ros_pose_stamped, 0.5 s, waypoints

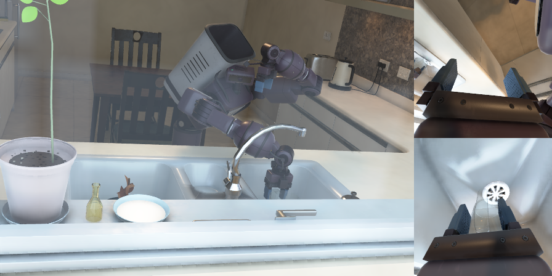R 744 -501 106, -1 -1 -100, 70 72 -2, 56. L 451 -81 411, 0 0 -100, 0 100 0, 94. Camera 1224 -2114 919, -42 84 -35, 86 49 14
right_pose: {position: {x: 0.7436, y: -0.5007, z: 0.1059}, orientation: {x: -0.377, y: -0.926, z: 0.009, w: 0.004}}
right_gripper: {position: 0.0559}
left_pose: {position: {x: 0.4513, y: -0.0814, z: 0.4110}, orientation: {x: 0.000, y: 1.000, z: -0.001, w: 0.000}}
left_gripper: {position: 0.0940}

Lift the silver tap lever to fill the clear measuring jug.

right_pose: {position: {x: 0.7257, y: -0.5021, z: 0.1765}, orientation: {x: -0.377, y: -0.926, z: 0.014, w: -0.017}}
right_gripper: {position: 0.0359}
left_pose: {position: {x: 0.4514, y: -0.0814, z: 0.4109}, orientation: {x: 0.000, y: 1.000, z: -0.001, w: 0.000}}
